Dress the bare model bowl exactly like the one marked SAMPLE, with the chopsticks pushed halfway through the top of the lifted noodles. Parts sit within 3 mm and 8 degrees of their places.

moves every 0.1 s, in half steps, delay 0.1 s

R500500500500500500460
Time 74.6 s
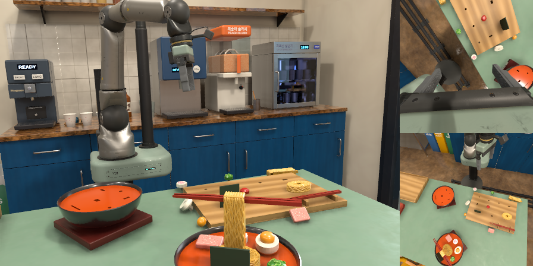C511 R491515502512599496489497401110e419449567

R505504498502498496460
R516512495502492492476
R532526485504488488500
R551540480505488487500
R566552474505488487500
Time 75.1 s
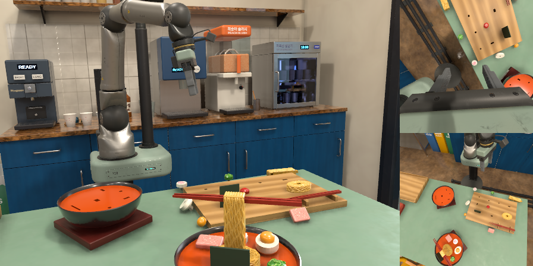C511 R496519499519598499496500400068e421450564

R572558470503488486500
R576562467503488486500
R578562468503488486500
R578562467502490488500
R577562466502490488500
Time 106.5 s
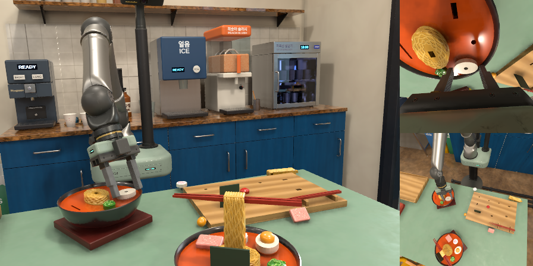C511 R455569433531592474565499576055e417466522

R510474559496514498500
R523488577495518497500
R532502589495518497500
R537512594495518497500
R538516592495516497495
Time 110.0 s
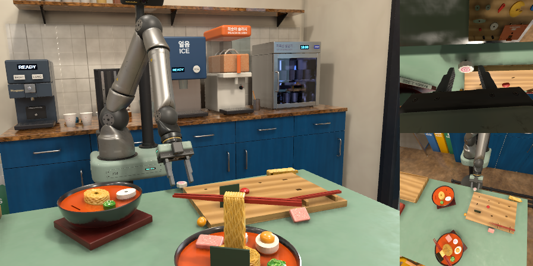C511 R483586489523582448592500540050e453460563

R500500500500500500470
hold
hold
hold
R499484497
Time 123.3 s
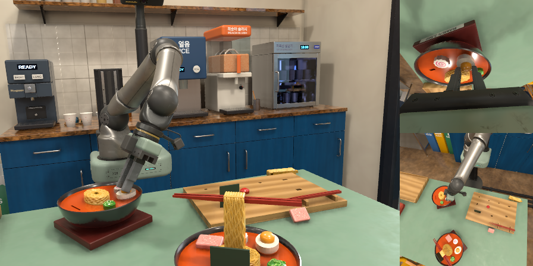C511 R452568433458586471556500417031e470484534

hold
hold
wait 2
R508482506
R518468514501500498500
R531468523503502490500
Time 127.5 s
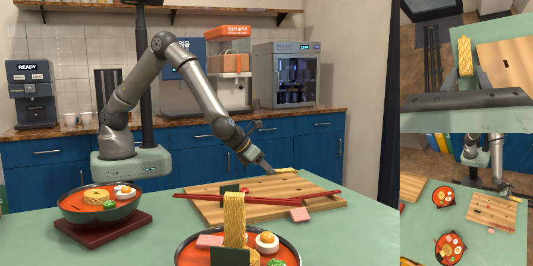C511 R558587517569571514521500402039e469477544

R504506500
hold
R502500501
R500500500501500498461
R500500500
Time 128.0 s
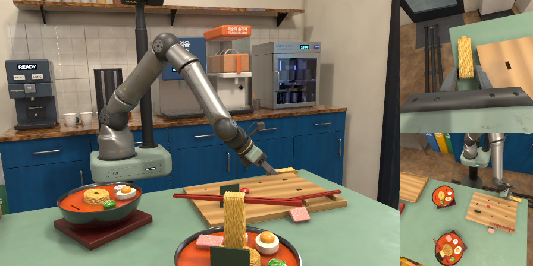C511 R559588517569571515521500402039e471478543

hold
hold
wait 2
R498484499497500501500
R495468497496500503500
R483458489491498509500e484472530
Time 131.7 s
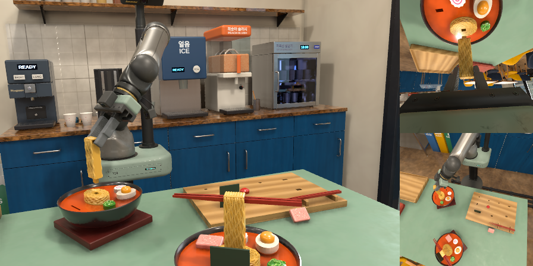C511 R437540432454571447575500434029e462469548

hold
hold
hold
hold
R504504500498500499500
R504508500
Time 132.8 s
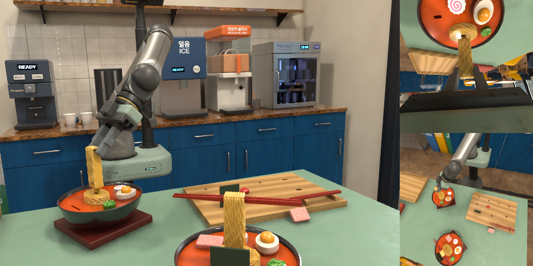C511 R437545432454571447575499434029e464471547

R500510500
R500514500
R500518500
R501500498
R499500497
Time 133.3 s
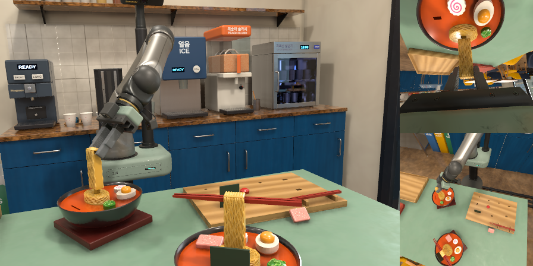C511 R437546432453570446575499434029e465471548

hold
hold
hold
hold
R500496500
R500492500
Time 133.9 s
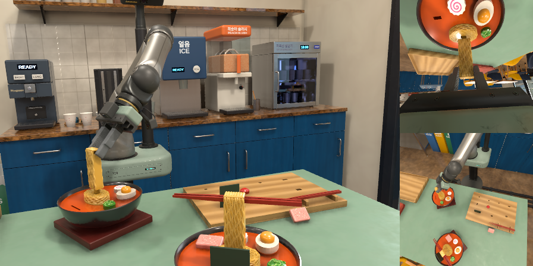C511 R437546432454571447575499434029e464471547

hold
hold
hold
R499502502
R499506502
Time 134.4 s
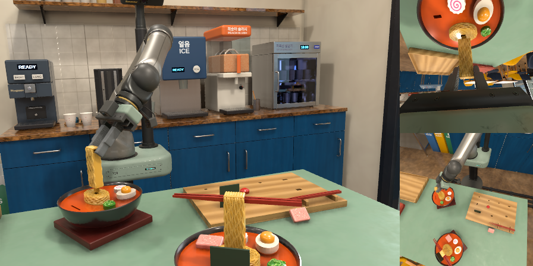C511 R437545432454571447575499434029e464471547

R499510502502498501500
R500510500
R500510500500500500500
R500510500
R500510500
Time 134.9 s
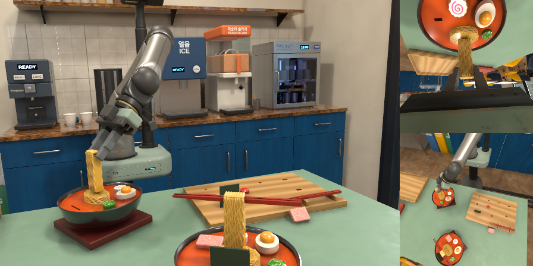C511 R437547432454571447575500434029e465471547

R500508500
R500506500
hold
R500502500
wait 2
R500500500500500500510
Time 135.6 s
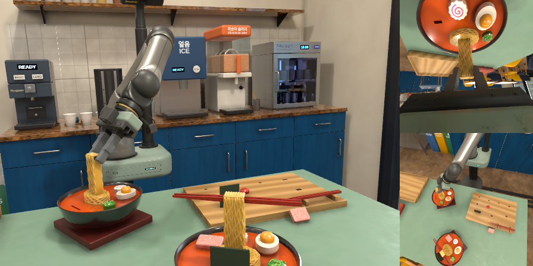C511 R437549432454571447575500434029e465472547

R500498500500500500506
hold
hold
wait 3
R510486512
R520472522501500498500
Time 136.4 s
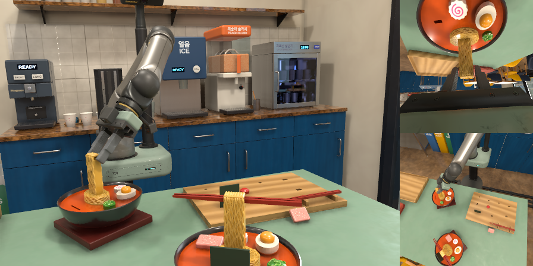C511 R437549432454571447575500434035e465472547

R530476525506502489500
R535490519509506478500
R544500516513508471500
R552508516515508467500
R560516511515508467500
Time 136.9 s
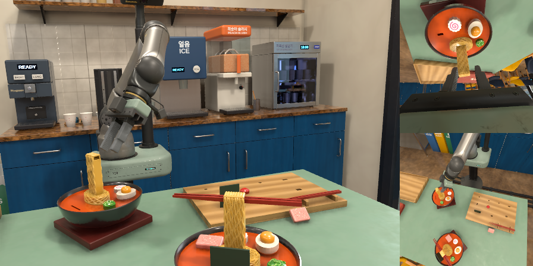C511 R446545438463580453572493431035e459466550

R561520509517508468500
R565524509517508468500
R568524508517508468485
R571526508519510467500
R571528508519510467500
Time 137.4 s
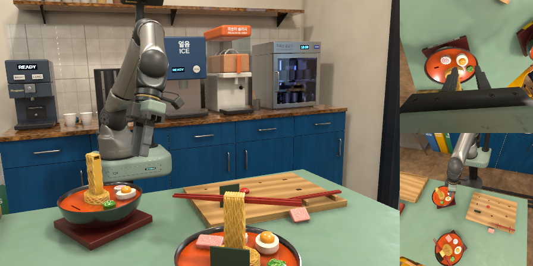C511 R463550440487594468563483424023e454466543

R572528509518510469500
R572528509520510470500
R572530509520508470500
R571528508520510470500
R570526509522510471500
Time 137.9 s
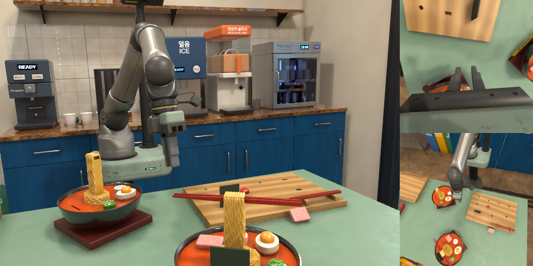C511 R481557442510598485551482416020e454471533

R569528507522510471500
R564528507522510471500
R559526508523508474500
R554524508523508474500
R548522507522508475500
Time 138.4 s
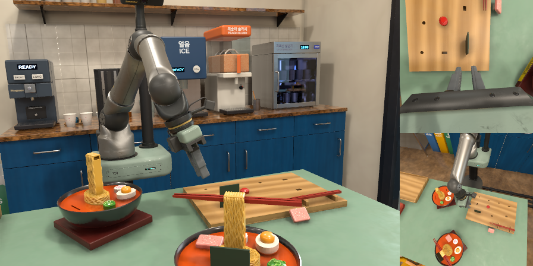C511 R502565445538592505537489408020e454479523

R537520506520508479500
R531520505516506483500
R524524506510502489500
R520526506
R512514504501502498500
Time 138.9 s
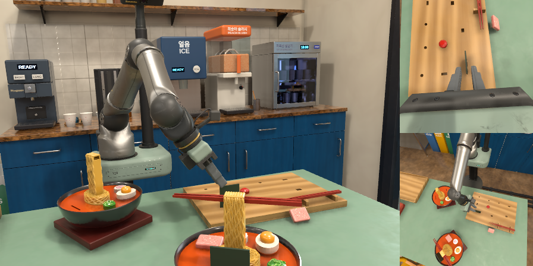C511 R512571447554582517531499405020e453486515

R504504502
R500500500500500500500
hold
R500502500
R505510503
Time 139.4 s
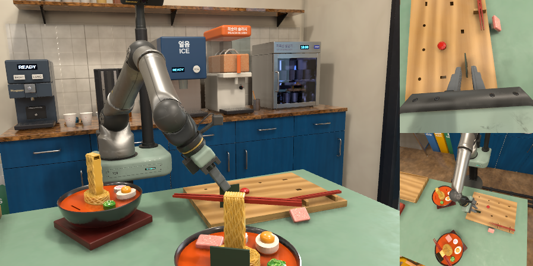C511 R514573447555582517530499405020e454487514

R513520505
R518522505
R514520503
R510516503e512508502
R507510504
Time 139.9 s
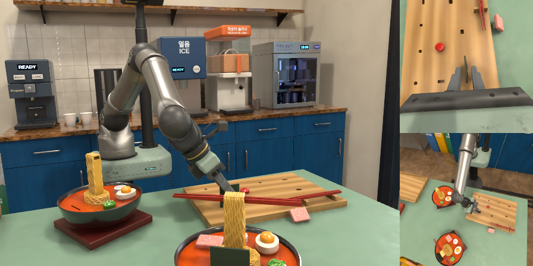C511 R517577448555582517530499405020e456489514

R505506503
hold
hold
R500500500500500500480
hold
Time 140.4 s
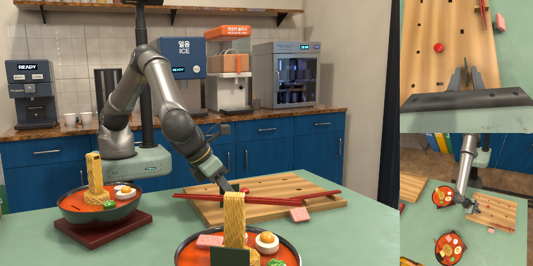C511 R518579448555582517530499405020e457490514

hold
hold
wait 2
R500484500
R500464500
R498444499
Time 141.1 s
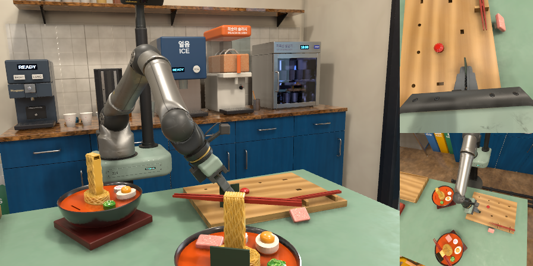C511 R518579448555582517530499405002e457489514

R496430498499502502500
R490414497499508502500
R482402495501512503500
R473400491501514503500
R466402487500516504500
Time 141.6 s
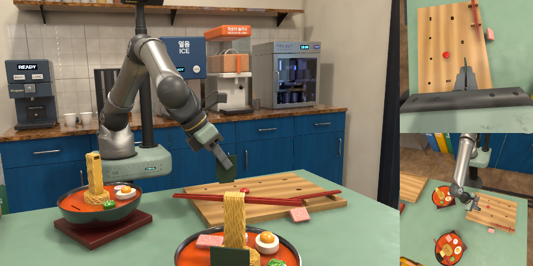C511 R516557448554583514525499403002e453480520

R456406486500516504500
R449410485500518504500
R440416480500520504500
R432422478501520503500
R424430476501522503500e476478517
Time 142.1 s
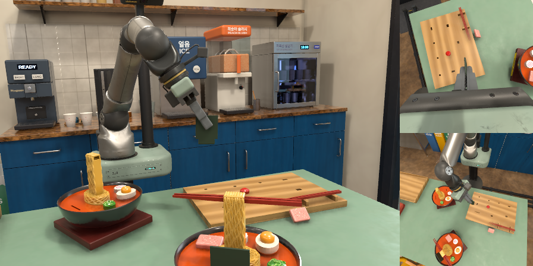C511 R503531443553585504508500400002e446471527

R417438472501524503500
R413448472499524502500
R405460470499526502500
R402472471499526502500
R400484468499526502500
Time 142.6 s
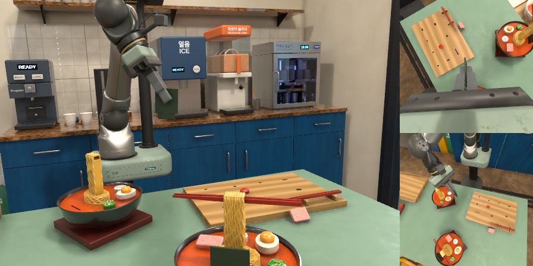C511 R482516437551586493488500401002e438465530

R398500467500528500500
R400514468498528499500
R406532469496526498500
R409546471497526496500
R416560474499526497500
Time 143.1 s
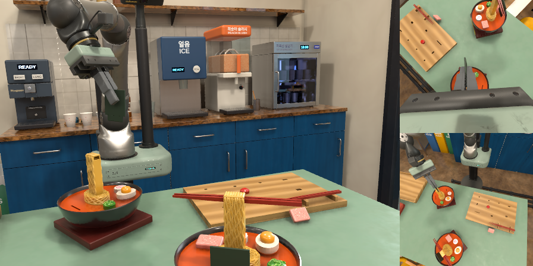C511 R451517427547585478460499408002e430463530

R426572477499524497500e494508486
R440584480497522496500
R452590484497520496500
R465588489497516496500
R477584492499514497500
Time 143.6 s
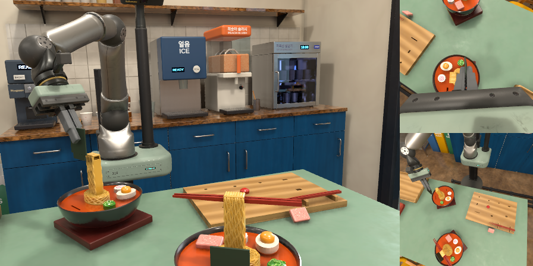C511 R433538421545583467441499419002e427465526

R487572495498510499500
R492560498498506499500
R496548500
R500534500
R502518501
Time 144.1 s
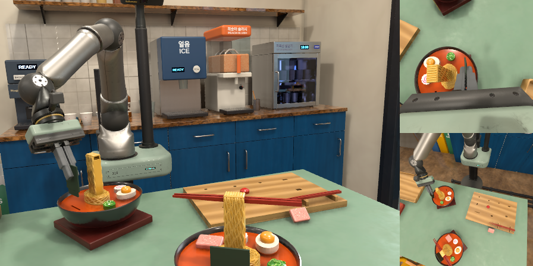C511 R429555420543582462435500424002e426469520

hold
hold
hold
R498500499
R498504499502500501500
R500510500
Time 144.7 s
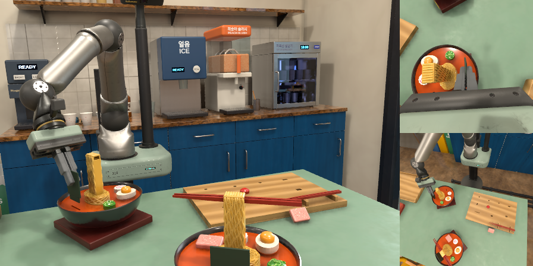C511 R429559420543582462435500424002e426469519

R500510500
R499510502
R500510500
R500510500
R500510500
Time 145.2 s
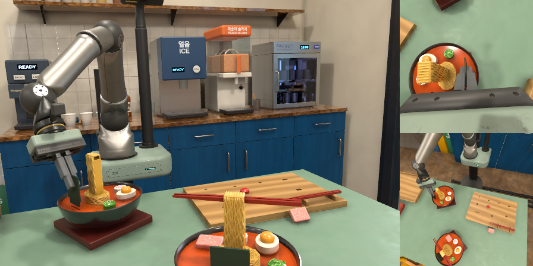C511 R429561420543582463435500424002e427470518

R500510500
R502510501
R502510501
R500512500
R500510500
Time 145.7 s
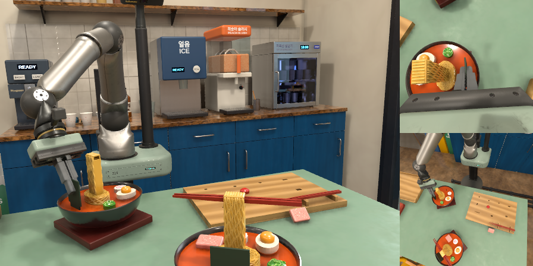C511 R429564420543582463435500424002e427471517

R500510500
R500508500
R500504500
hold
hold
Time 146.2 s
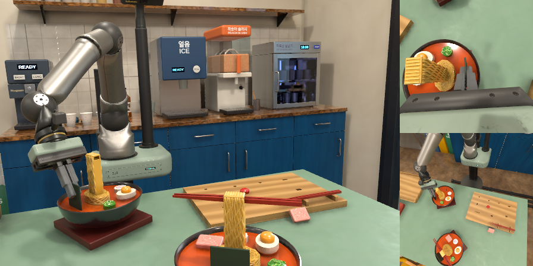C511 R429566420543582463435500424002e426472516

R500500500500502500511
hold
R500498500502500501500
hold
hold
hold
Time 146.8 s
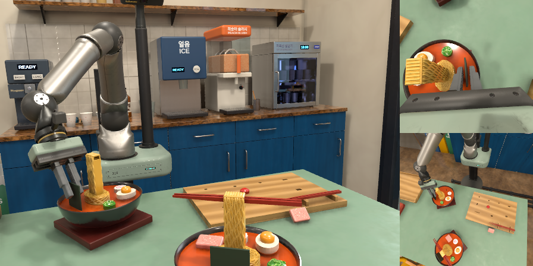C511 R429566420543582463434500425013e427472517

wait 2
R492484507
R481464515e498482521
R473448522497498501500
R474440525495494504500
R479438518493484510500
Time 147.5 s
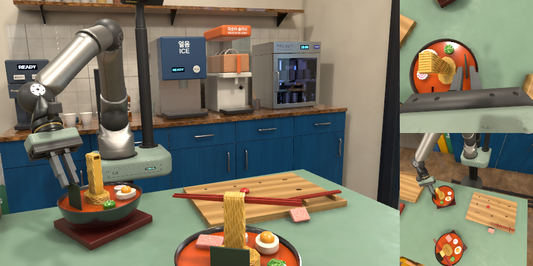C511 R426561423543582463434500425013e426468521

R489444508490476515500
R498448499487472516500
R504446497487472516500
R505448494487472516500
R508450493486472518500
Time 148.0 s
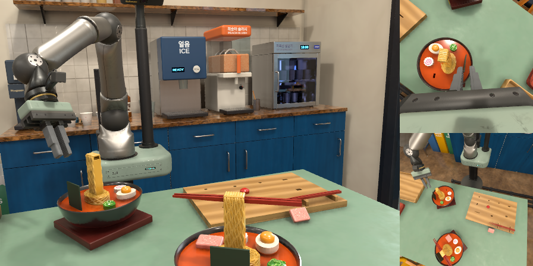C511 R422543426540584463453484413013e424462529

R508452493486472518500
R508456493489474517500
R506466492491476513500
R505472496492480511500
R502480496493484510500
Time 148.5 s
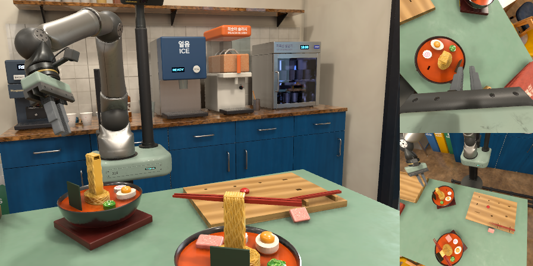C511 R425531424536585463481468407013e423461531

R502488496494486508500
R501496498497492505500
hold
hold
hold
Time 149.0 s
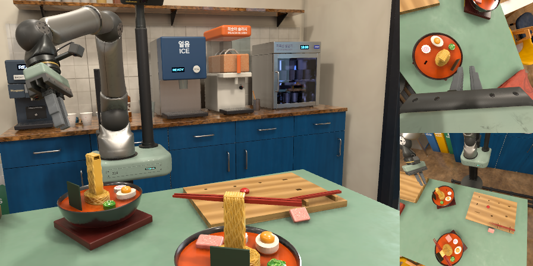C511 R425528423535586463492463407013e423460532

B500502500
B500507500
B500514500
B500521500
B500529500
B500535500
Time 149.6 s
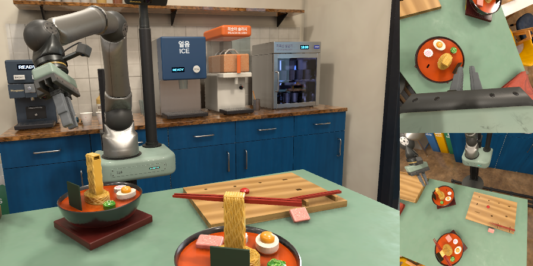C511 R430528425535586463492463407013e429461534

B500541500
B500547500
B501553500
B501557500
B500561500
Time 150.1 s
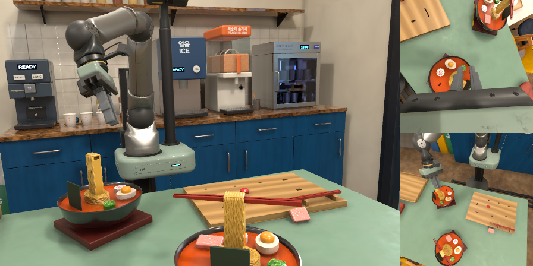C511 R450528432535586463492463407013e451461542

B500564500
B500566500
B500569500
B500570500
B500570500
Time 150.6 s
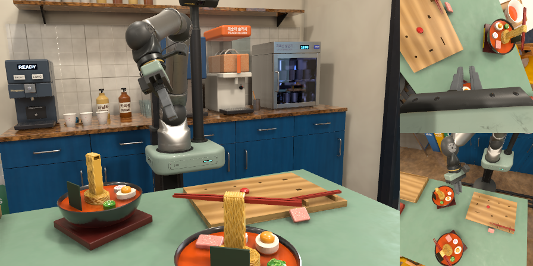C511 R487528445535586463492463407013e485461554

B501570500
B501569500
B500566500
B500563500
B500560500
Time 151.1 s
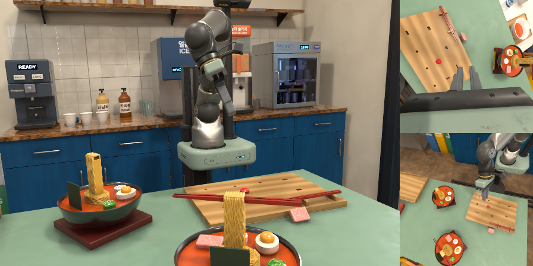C511 R523528458534586463492463407013e522461567

B500556500
B500551500
B500546500
B500541500
B500534500
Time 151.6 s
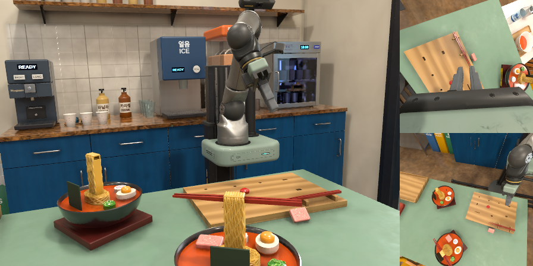C511 R552528468534586463492463407013e550460577

B500527500
B500520500
B500513500
B500506500
hold
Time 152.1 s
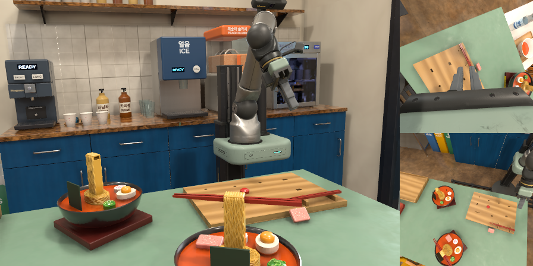C511 R565528473534586463492463407013e563460582

hold
R500500500498494504540
R501502498495488506540
R498506495493482510536
R497508494491478513500
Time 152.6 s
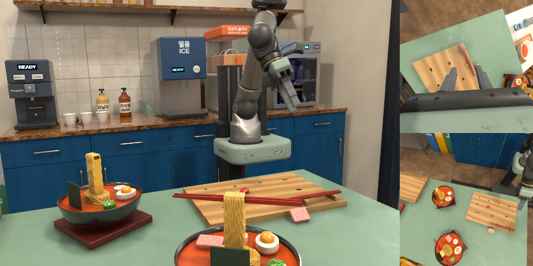C511 R565528473534586463496462408040e563461582

R497512489490474515500
R497516485489472517500
R494522481491470518500
R495526479491470518500
R494526477489470517500
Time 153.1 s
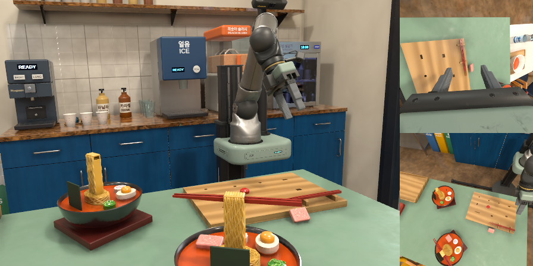C511 R564531470531587463523455414061e563463578

R492528476489470517500
R492530473491470518500
R493530471491470518500
R494532472491470518500
R493532471491472518500
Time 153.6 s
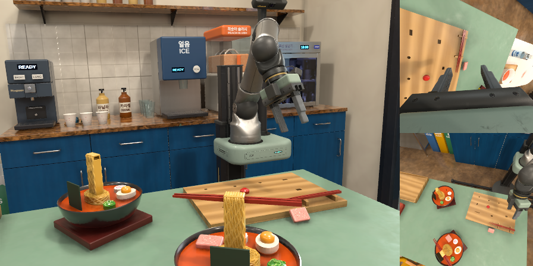C511 R562540462527589463557455432061e563468571

R493534471492472516500
R493534469492470516500
R492534469492470516500
R493536469491470518500
R491536470491470518500
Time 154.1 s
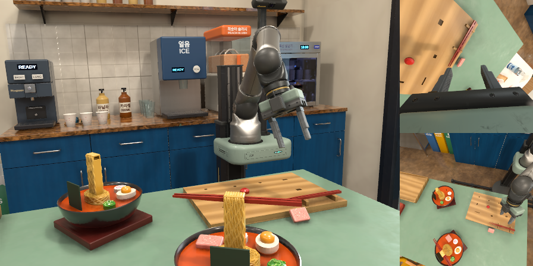C511 R560549454523590463581461455061e561474562

R493534469493468517500
R492534469493470517500
R493536471493470517500
R494534472493470517500
R493534471493470517500
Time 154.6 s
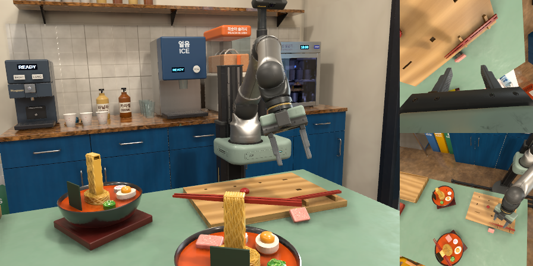C511 R558559446519591463595474484061e559483554

R494532472493470517500
R495532475493470517500
R496530478494470515500
R497526480494472515500
R498524486495478513500
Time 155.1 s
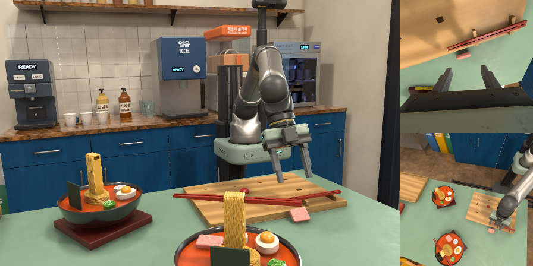C511 R556568439515592463598490514061e557492547

R502522488496482512500
R502526488499488506500
R502526488499494502500
R502518492
hold
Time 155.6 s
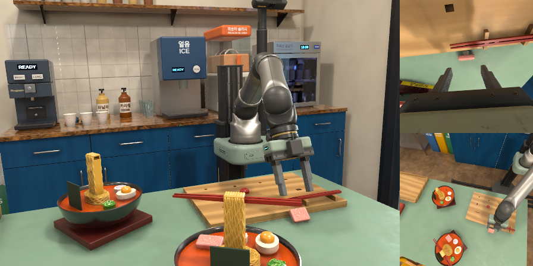C511 R556575435513592463596498529061e557498544

R500500500
hold
R500502500
R503514495
R506528489497500501500
R505534487
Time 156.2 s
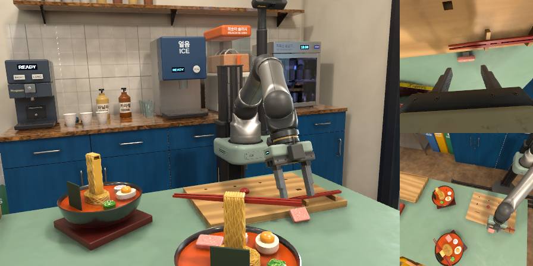C511 R557577434513592463596499529061e557500543

R507532488
R505530487497500501500
R504526488
R502520492
R502514492
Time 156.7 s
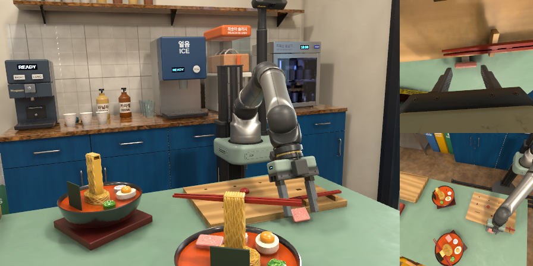C511 R558586430512591461596500529061e558506540

R502510496
R501506498
hold
hold
R500500500500500500460
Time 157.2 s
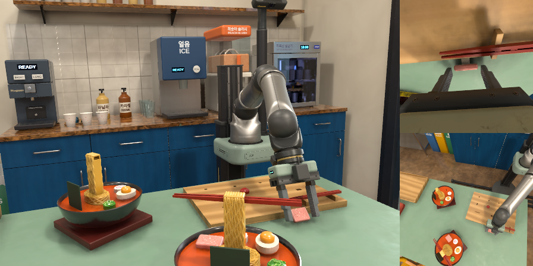C511 R558588429512591460596500529061e558508539

R500500500500500500460
R500500500500500500460
R500500500500500500490
R500500500500500500490
R500500500500500500490
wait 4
R498484499
R493468501497502501500
